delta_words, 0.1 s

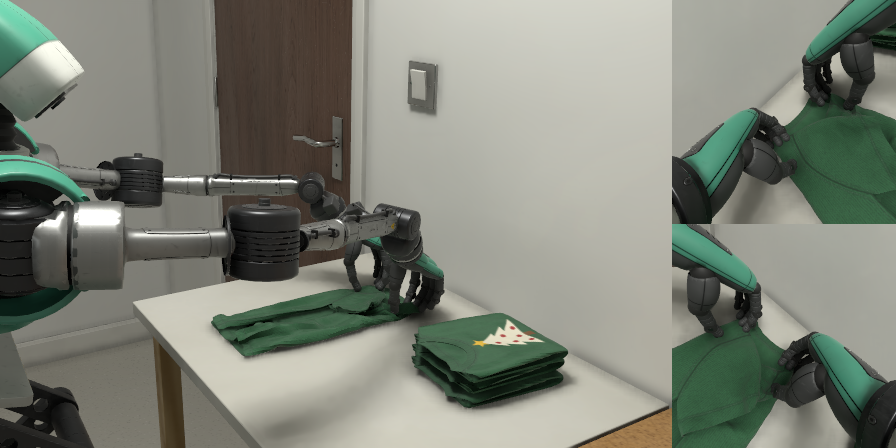R 126 571 1311, -17 98 10, 67 4 74, 30, tips 15 25 125, 21 69 126, 4 69 125, -13 70 121, -28 72 109. L 68 574 1412, 4 98 -18, -98 0 -19, 30, tips 15 -24 124, 21 -69 125, 4 -69 125, -13 -70 122, -27 -71 109. Base. Camera 593, 0 30 95, 100 -1 0

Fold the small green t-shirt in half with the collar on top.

R down 2 open 1t500500500i500500499m500500500r500500500l500500500 L left 1 down 3 away 1 tipaway 0 open 1t500500500i500500500m499499501r500500500l500500500 B500500500
